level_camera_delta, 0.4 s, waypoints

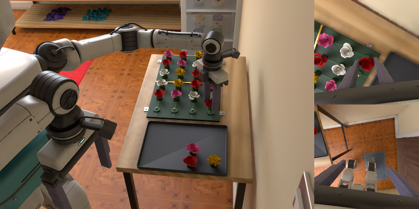R -192 589 421, 0 100 0, -44 0 -90, 128. L 140 829 941, 0 100 0, 44 0 -90, 44. Base. Camera 889, -5 66 75, 100 7 0

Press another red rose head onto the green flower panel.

L500507500500500500486 B500500500
